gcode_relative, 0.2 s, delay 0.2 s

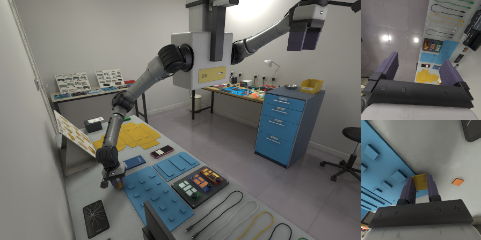R 44 -571 831, 7 13 -99, -44 -89 -15, 27. L 508 -52 1435, 0 0 -100, 0 -100 0, 94. Base. Camera 752 -704 1449, -74 54 -40, 59 80 -2

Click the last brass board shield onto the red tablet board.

T1 G91 G1 X24.8 Y40.6 Z8.3 A-0.9 B-0.4 C2.9 S17.2
